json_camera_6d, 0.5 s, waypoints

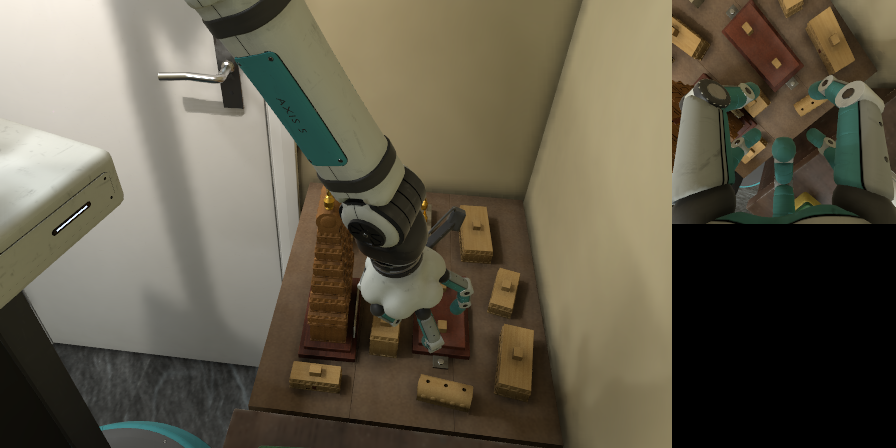R 104 123 758, 23 57 79, -20 82 -54, 62, tips 0 -57 146, 55 -18 147, 23 31 147, 12 -17 93, -37 -12 147. Base. Camera 753, 0 -74 -67
{"arm": {"position": [0.104, 0.123, 0.758], "rotation": [0.953, 0.034, -0.302, -0.199, 0.821, -0.536], "gripper": 0.062, "thumb": [0.000, -0.057, 0.146], "index": [0.055, -0.018, 0.147], "middle": [0.023, 0.031, 0.147], "ring": [0.012, -0.017, 0.093], "little": [-0.037, -0.012, 0.147]}, "base": [0.000, 0.000, 0.000]}

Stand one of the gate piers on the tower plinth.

{"arm": {"position": [0.106, 0.099, 0.766], "rotation": [0.882, 0.200, -0.427, -0.423, 0.738, -0.526], "gripper": 0.062, "thumb": [0.000, -0.057, 0.147], "index": [0.055, -0.018, 0.146], "middle": [0.023, 0.032, 0.147], "ring": [0.012, -0.017, 0.093], "little": [-0.038, -0.012, 0.147]}, "base": [0.000, 0.000, 0.000]}
